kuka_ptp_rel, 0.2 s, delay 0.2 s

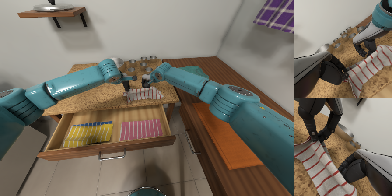R joints 87 7 -81 53 62 -45 23, 698 9 805, 4 11 -99, 87 48 8, 7, tips 15 36 125, 21 57 126, 4 58 125. L joints 86 30 -78 92 43 -74 73, 641 112 850, 3 -14 -99, -99 -13 -1, 0, tips 17 -43 122, 20 -57 125, 3 -54 123. Torso joints 202. Base. Head 0 47. Camera 194 0 1255, 68 0 -73, 0 -100 0

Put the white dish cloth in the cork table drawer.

R: PTP_REL {A1 -0.35, A2 1.48, A3 -0.30, A4 3.61, A5 -1.94, A6 -0.72, A7 2.83}
R: GRIP(6.8)
